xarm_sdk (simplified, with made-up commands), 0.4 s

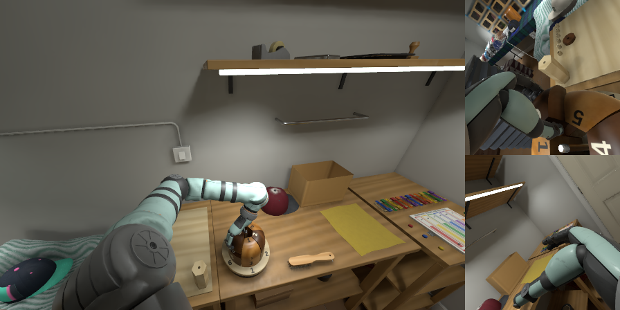R 320 -273 1075, 49 87 -2, 87 -49 6, 81, tips 13 -10 103, 18 89 104, 3 90 105. L 326 329 960, 2 -2 -100, 100 -2 2, 48, tips 13 -9 105, 18 -69 105, 3 -70 105. Base. Head 46 28. Camera 64 67 1539, 60 64 -48, 72 -69 -1
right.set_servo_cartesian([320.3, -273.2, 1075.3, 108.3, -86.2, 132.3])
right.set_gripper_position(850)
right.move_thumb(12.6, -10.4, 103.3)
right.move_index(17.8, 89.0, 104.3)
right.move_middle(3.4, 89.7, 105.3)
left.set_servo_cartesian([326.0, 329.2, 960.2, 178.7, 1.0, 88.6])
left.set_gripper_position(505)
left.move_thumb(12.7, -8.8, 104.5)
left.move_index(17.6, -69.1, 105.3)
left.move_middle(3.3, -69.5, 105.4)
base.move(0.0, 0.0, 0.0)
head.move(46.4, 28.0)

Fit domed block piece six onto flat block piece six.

right.set_servo_cartesian([320.2, -273.3, 1075.3, 107.7, -86.2, 132.9])
right.move_thumb(12.6, -10.3, 103.3)
left.set_servo_cartesian([326.7, 329.6, 954.0, 178.5, 0.9, 88.6])
left.set_gripper_position(353)
left.move_thumb(13.8, -31.6, 100.6)
left.move_index(17.0, -53.4, 103.3)
left.move_middle(3.6, -60.9, 104.0)
base.move(-0.2, 0.1, 0.0)
head.move(46.3, 28.0)
